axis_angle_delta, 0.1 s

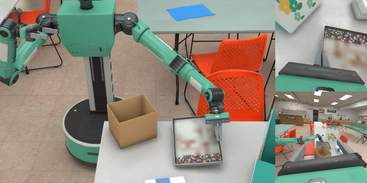R 560 -82 517, 15 99 -7, 96 -13 27, 110. L 767 705 63, 63 9 -77, -2 -99 -13, 3. Camera 2031 394 1275, -80 -5 -59, -4 100 -3

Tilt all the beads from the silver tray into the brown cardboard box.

right position: 0.0 0.0 0.0; rotation: 0.68 -0.73 0.13 0.1
left position: 0.6 -0.4 2.9; rotation: 0.84 0.47 -0.26 5.7; gripper: 0.0
